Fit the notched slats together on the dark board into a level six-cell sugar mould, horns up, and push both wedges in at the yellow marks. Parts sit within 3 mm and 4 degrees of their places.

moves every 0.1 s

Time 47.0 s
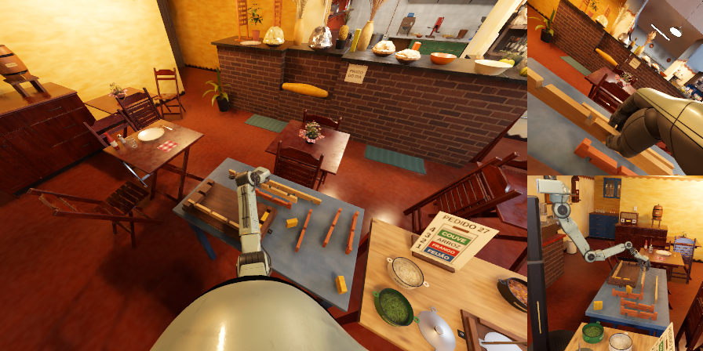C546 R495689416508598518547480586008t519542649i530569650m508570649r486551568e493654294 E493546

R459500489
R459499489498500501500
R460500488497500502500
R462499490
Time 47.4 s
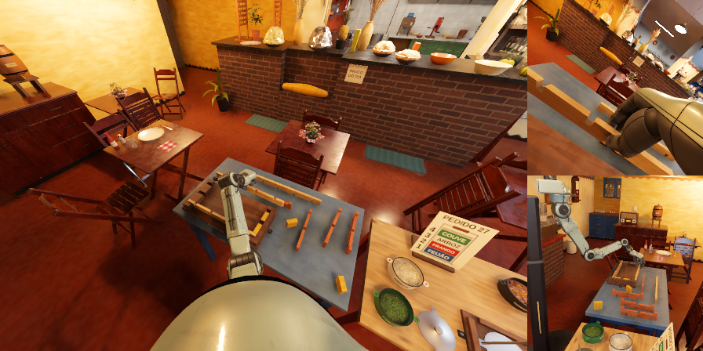C546 R477689411507599515548483586008t519542649i530569650m508570649r486552568e486654293 E493546

R466500491498499502500
R471501492
R476503494498500501500
R483505495
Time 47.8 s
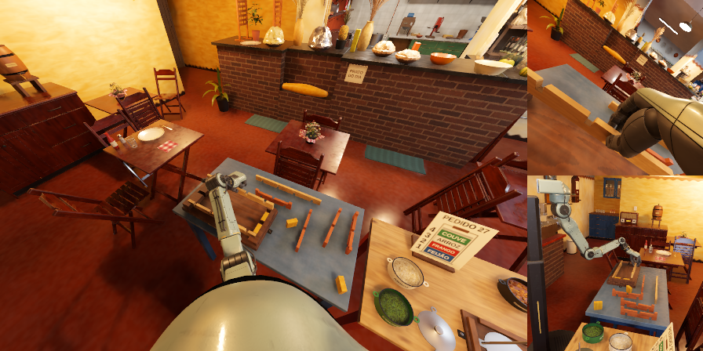C546 R464690408505599513548486587008t519542649i530569650m508569649r486552568e481654293 E493546

R489505497
R494506498500500501500
R498505500
R500504500
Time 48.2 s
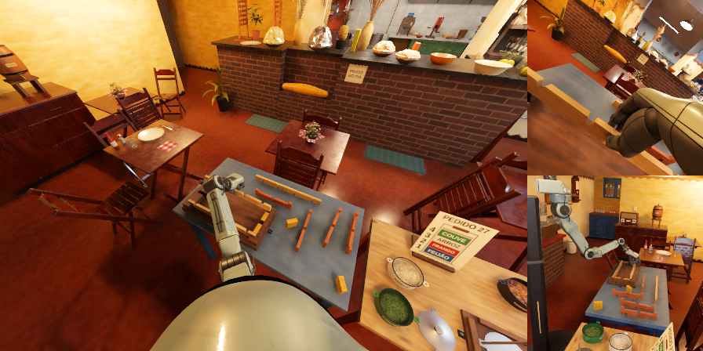C546 R462693407504599513548487587008t519542649i530569650m508570649r486552568e480653292 E493546

hold
R500501500
hold
hold
hold
